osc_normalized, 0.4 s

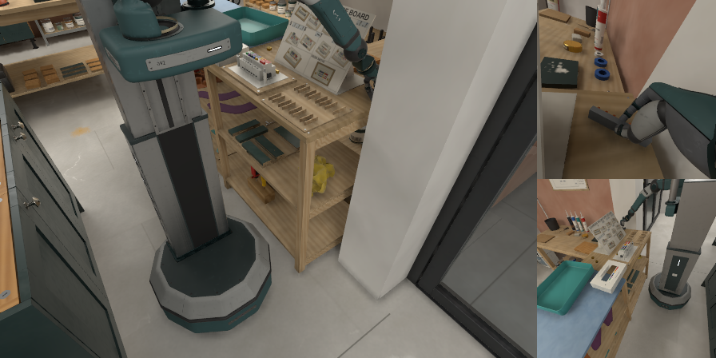R 147 738 889, -29 19 -94, 56 83 0, 1, tips 15 33 124, 16 55 125, 6 44 68. Base. Camera 863 -209 1486, -62 39 -68, 56 83 -3

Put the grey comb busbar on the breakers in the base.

[-0.005, 0.003, 0.000, -0.103, -0.192, 0.246, 1.00, 0.001, 0.006, 0.001, 0.000, 0.000, 0.000, 0.001, 0.001, -0.021, 0.000, 0.000, 0.000]
